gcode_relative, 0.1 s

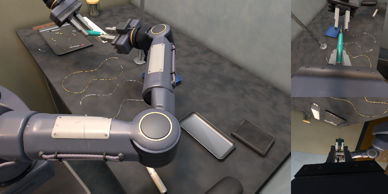R 494 -38 202, -17 95 -25, -90 -25 -36, 24. L 474 56 182, 34 -69 -64, -94 -23 -25, 17. Camera 104 -582 561, 53 47 -71, 70 -71 5

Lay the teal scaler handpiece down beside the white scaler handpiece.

T1 G91 G1 X-0.8 Y0.0 Z-0.8 A-2.7 B11.9 C-3.6 S24.4
T2 G91 G1 X0.0 Y0.0 Z0.0 A0.0 B0.0 C0.0 S0.0
